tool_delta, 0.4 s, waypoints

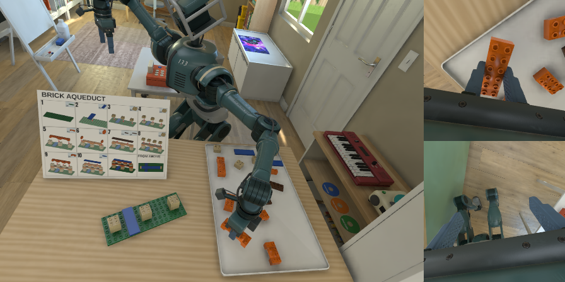R -405 451 1068, 0 100 0, -58 0 82, 110. L 189 660 342, 0 100 0, 64 0 77, 30. Base. Camera 1526, 11 66 74, 99 -17 0

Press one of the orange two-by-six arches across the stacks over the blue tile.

R500500500 L593438476499500453470 B500500500
